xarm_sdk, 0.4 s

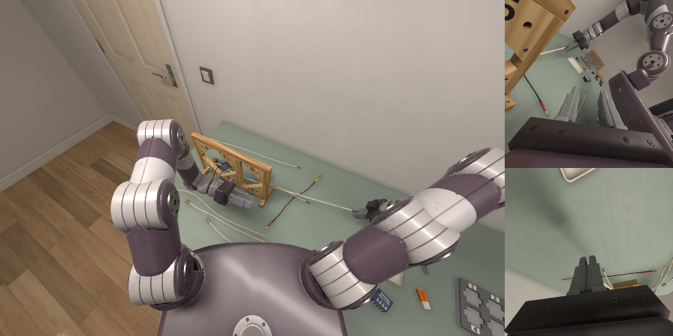R 303 -440 96, 28 32 -90, -76 65 0, 5. L 306 8 214, -32 -93 -15, -77 16 62, 36. Base. Head 0 54. Camera 16 -1 825, 59 0 -81, 0 -100 0
right.set_servo_cartesian([303.4, -440.1, 95.9, -180.0, 25.3, -130.6])
right.set_gripper_position(43)
left.set_servo_cartesian([305.7, 8.3, 213.8, 103.7, -50.3, -29.6])
left.set_gripper_position(323)
base.move(0.0, 0.0, 0.0)
head.move(0.0, 54.0)

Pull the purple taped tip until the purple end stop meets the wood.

right.set_servo_cartesian([308.2, -424.9, 73.9, -179.6, 27.5, -130.5])
right.set_gripper_position(0)
base.move(0.1, 0.0, 0.0)
